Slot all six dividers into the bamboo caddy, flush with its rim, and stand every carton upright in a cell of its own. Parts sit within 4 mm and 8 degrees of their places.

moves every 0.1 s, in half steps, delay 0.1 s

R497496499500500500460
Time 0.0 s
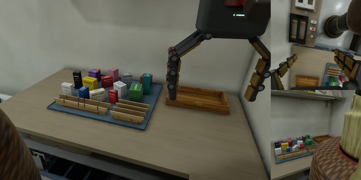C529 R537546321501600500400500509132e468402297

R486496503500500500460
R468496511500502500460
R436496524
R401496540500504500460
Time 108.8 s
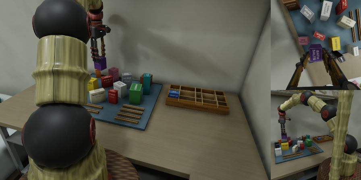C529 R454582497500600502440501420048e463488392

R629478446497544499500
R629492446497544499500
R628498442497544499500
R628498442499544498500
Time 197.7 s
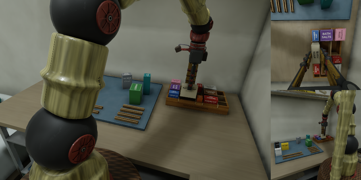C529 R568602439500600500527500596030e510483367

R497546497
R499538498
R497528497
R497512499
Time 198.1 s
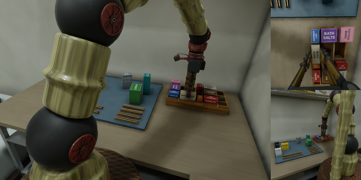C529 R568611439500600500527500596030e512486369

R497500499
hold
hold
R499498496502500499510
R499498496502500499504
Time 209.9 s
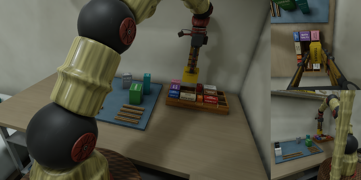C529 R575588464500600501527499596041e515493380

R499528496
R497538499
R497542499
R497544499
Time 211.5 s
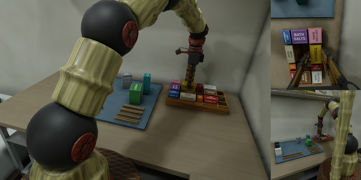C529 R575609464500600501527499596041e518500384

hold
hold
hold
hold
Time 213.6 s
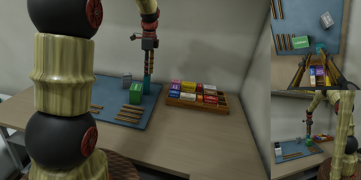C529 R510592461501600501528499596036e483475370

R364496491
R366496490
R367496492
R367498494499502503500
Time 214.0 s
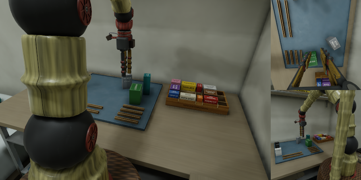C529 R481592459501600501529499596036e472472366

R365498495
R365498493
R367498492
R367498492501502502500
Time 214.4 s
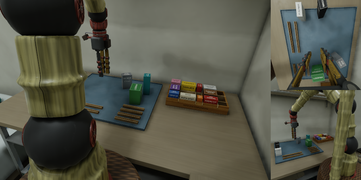C529 R452592458501600501530499595036e461472366

R367498494
R369498493
R373500494
R384504495
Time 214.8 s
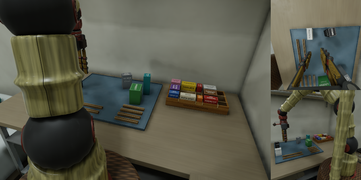C529 R421592456501600501531499595036e450473367

R412522496
R442538496
R474536498
R494522500
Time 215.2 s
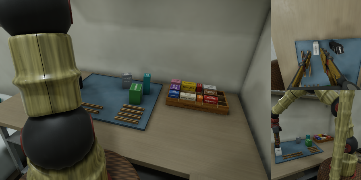C529 R410599456501600500530499595036e443477370

R502508499
hold
hold
hold
hold
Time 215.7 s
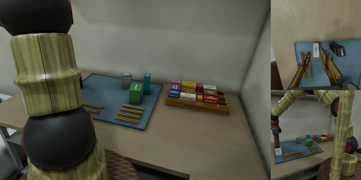C529 R410600456500600501531499595036e443478371

R506498498
R508498497
hold
hold
hold
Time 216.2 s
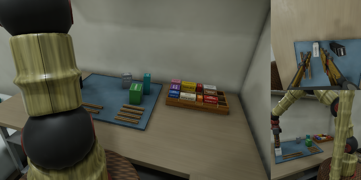C529 R411601456500600501531499595036e443478371

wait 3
R500510500
R500522500
R499528498
R501522497
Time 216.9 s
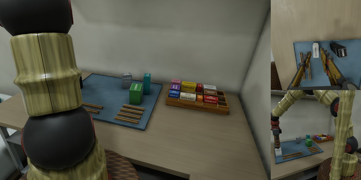C529 R411605456500600501531499595036e443479373

R503514497
R503506497
hold
R501498497
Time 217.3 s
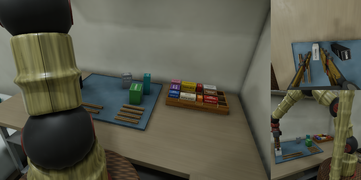C529 R411607456500600501531499595036e442480373

R502496499500500500485
hold
R501496497
hold
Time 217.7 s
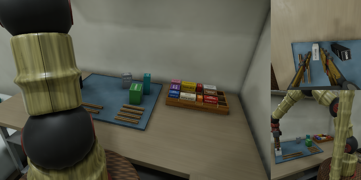C529 R411607456500600501531499595036e442480374

hold
hold
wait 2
R502496499500500500496
hold
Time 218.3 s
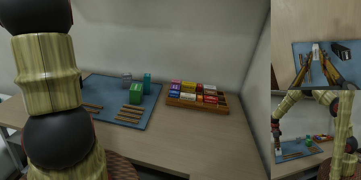C529 R411607456500600501531500595025e442480374

hold
hold
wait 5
R503474497
R508446497500498500500
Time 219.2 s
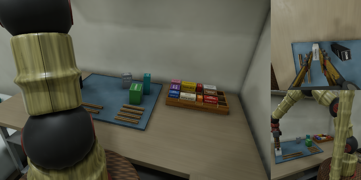C529 R411606456500600500531500595025e442480373

R533416497500492500500
R565402493500484500500
R601406491500474500500
R626424491500466500500
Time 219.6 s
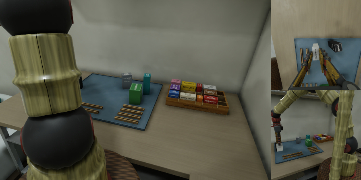C529 R423588456500600501520499598025e450471364

R638458491497464499500
R640484491497464499500
R638498491499464498500
R638498491501462497500
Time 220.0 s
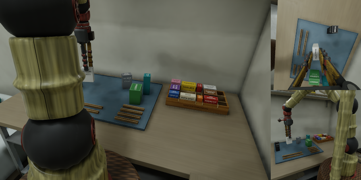C529 R448583454499600501497499600025e461468360

R640498489501462497500
R640498489499464498500
R640498489499464498500
R640498491499462496500
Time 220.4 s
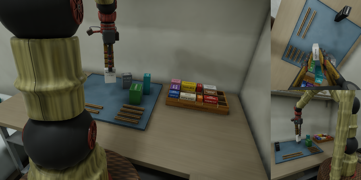C529 R480583452499600501468499595025e471467358

R640498491499462496500
R640498491501464497500
R640500491501464497500
R640500491499462498500
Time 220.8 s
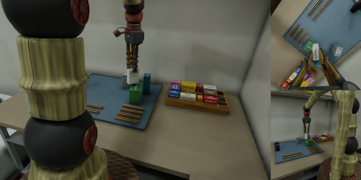C529 R506583451499600501447499585025e481469359

R640498491499462498500
R640500491499464498500
R640498491501464497500
R638498491501462497500
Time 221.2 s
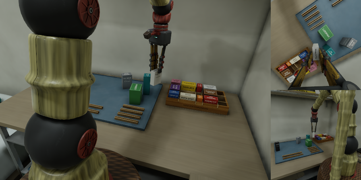C529 R535583449499600500426499568025e494473363

R638498489501462497500
R636500490499464498500
R634500491499464498500
R628500493501466497500
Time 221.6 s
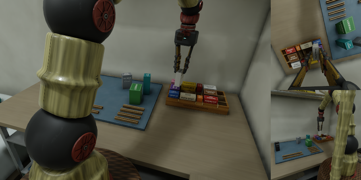C529 R564583448499600500411499546025e508480367

R606498494501472497500
R578498493501478496500
R540504495
R514510497501496497500
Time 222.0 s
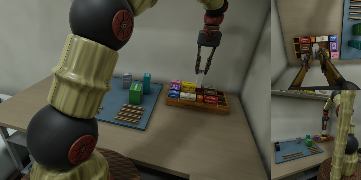C529 R585583446500600501404500528025e517486370

R500514500
R499514498
R499510498
hold
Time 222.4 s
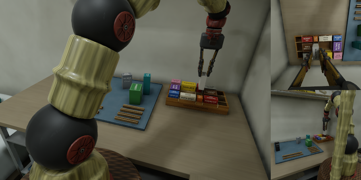C529 R585586446500600501404500527025e518487370

hold
hold
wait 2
R493496498
hold
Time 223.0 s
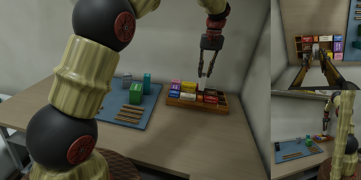C529 R585587447500600501404500528025e518487370

hold
hold
hold
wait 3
R497500497
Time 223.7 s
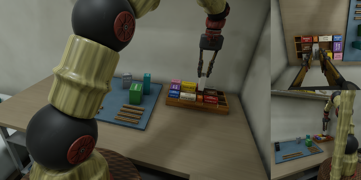C529 R585587447500600501404500528025e518487370

R497506497
R497520497500498500500
R497532499
R497544499
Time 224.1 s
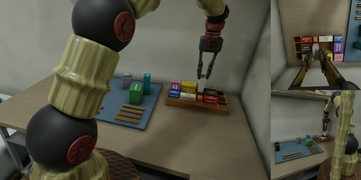C529 R585591446500600501404500527025e519489371

R497548499
R497548497
R497546497
R497538497
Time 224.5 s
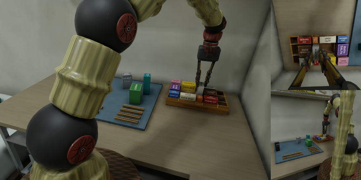C529 R585602446500600501404500527025e520492373

R497528499
R499512498
R499502498
hold
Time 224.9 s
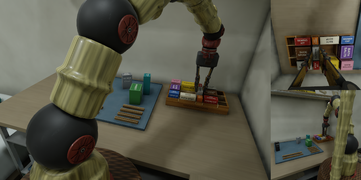C529 R585607446500600501404500527025e521494374

hold
R497496499500500500510
R497496499500500500504
hold
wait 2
